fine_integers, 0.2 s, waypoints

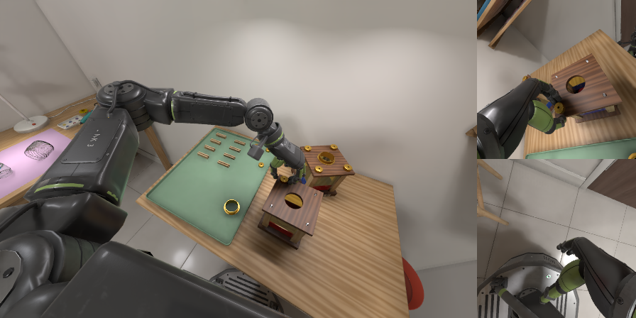R -63 -311 445, 37 52 -77, -37 -67 -64, 96, tips 15 -12 123, 21 106 124, 4 106 125, -13 107 122, -28 104 102. L 414 -15 1016, -1 0 -100, -4 100 0, 32, tips 15 -23 124, 24 -69 125, 6 -70 126, -10 -40 66, -21 -39 60. Base. Head 19 48. Camera 95 25 1424, 63 22 -74, 32 -95 0
-6316,-31148,44500,-23841,6519,-3096,9600,1496,-1204,12306,2110,10569,12423,396,10636,12531,-1253,10672,12161,-2814,10438,10222,41429,-1500,101608,554,-31361,-73,3150,1529,-2332,12378,2353,-6942,12515,624,-7021,12567,-980,-4026,6622,-2139,-3883,5962,0,0,0,3287,8371

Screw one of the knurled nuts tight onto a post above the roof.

-6311,-31174,44487,-23839,6522,-3103,9600,1492,-1200,12307,2112,10562,12425,393,10631,12533,-1256,10666,12164,-2816,10434,10224,41408,-1538,101657,5318,-30908,-65,3160,1524,-2332,12374,2352,-6949,12514,619,-7082,12570,-984,-4037,6568,-2121,-3875,5965,5,-4,1,3281,8370
